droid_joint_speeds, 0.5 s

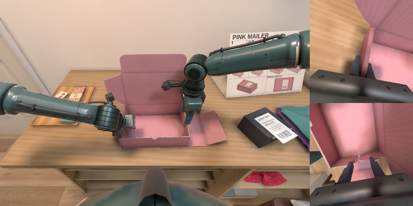R joints 106 26 -123 96 102 -63 -29, 472 -119 80, 2 0 -100, 100 4 2, 49. L joints 89 35 -118 115 41 -63 102, 466 123 23, 51 -3 -86, 4 -100 6, 12. Torso joints 324. Base. Head 0 45. Camera 107 0 505, 71 0 -70, 0 -100 0

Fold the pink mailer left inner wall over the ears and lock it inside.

[0.01, 0.01, 0.00, 0.02, -0.01, 0.00, 0.02, 0.55, 0.09, 0.04, 0.05, 0.10, 0.10, -0.08, -0.04, 0.90, 0.001, 0.000, 0.000, 0.000, 0.00, 0.00]
